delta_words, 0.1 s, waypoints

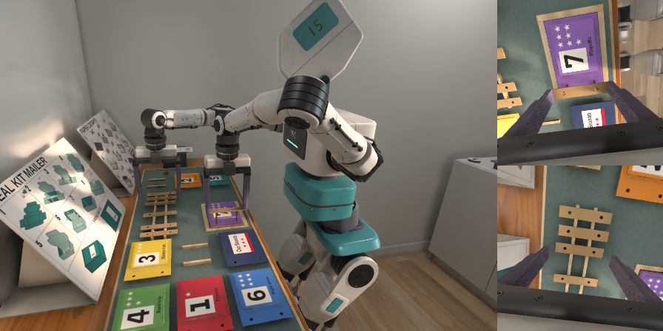R -293 445 907, 0 100 0, 97 0 24, 117. L -54 431 794, -1 100 0, 97 1 24, 105. Base. Camera 505, 1 35 94, 100 -3 0

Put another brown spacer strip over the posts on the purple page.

R left 1 down 1 away 1 tipaway 0 L down 28 away 1 tipaway 0 close 6 B500500500
